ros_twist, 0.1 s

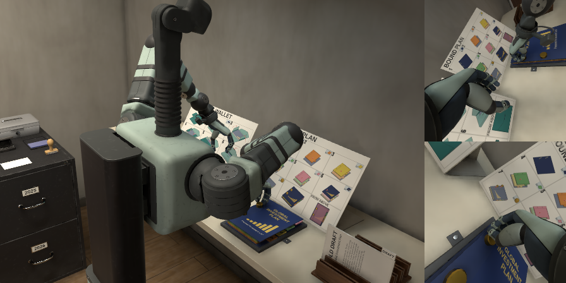R 505 107 51, 0 2 -100, 97 26 0, 0, tips 20 44 99, 19 49 104, 3 52 105, -10 45 100. L 466 292 204, -11 -4 -99, -80 60 6, 36, tips 13 -15 104, 18 -64 105, 3 -63 105, -11 -64 102. Base. Camera -439 -806 843, 57 72 -39, 80 -61 3

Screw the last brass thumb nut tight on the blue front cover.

right_twist: {linear: {x: 0.000, y: 0.000, z: 0.000}, angular: {x: 0.00, y: 0.00, z: 0.00}}
right_gripper: {position: 0.000}
right_thumb: {thumb_x: 0.000, thumb_y: 0.000, thumb_z: 0.000}
right_index: {index_x: 0.000, index_y: 0.000, index_z: 0.000}
right_middle: {middle_x: 0.000, middle_y: 0.000, middle_z: 0.000}
right_ring: {ring_x: 0.000, ring_y: 0.000, ring_z: 0.000}
left_twist: {linear: {x: 0.000, y: 0.000, z: 0.000}, angular: {x: 0.00, y: 0.00, z: 0.00}}
left_gripper: {position: 0.036}
left_thumb: {thumb_x: 0.000, thumb_y: 0.000, thumb_z: 0.000}
left_index: {index_x: 0.000, index_y: 0.000, index_z: 0.000}
left_middle: {middle_x: 0.000, middle_y: 0.000, middle_z: 0.000}
left_ring: {ring_x: 0.000, ring_y: 0.000, ring_z: 0.000}
cmd_vel: {linear: {x: 0.000, y: 0.000}, angular: {z: 0.00}}
